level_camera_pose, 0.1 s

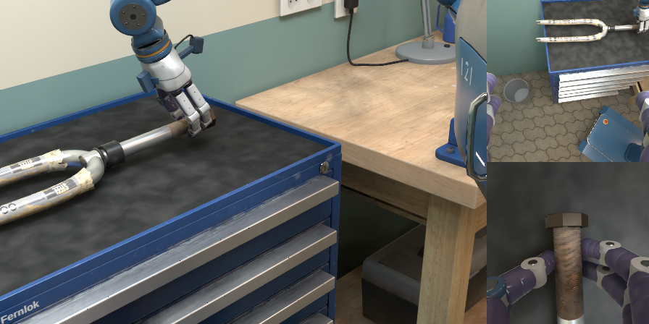R -99 472 1165, 30 92 25, 65 -1 -76, 17, tips 0 -17 144, 12 18 146, -12 16 145. L -163 59 527, -34 74 58, 84 -4 54, 126, tips 0 75 145, 12 -74 147, -12 -74 147. Camera 1474, -1 42 91, 100 2 0
R475618541530592525565499424017t500500500i500500500m500500500 L459515382466574558584496554126t500500500i500500500m500500500

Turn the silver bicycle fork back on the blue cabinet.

R471618546528592526569500427002t500524488i500478491m500481492
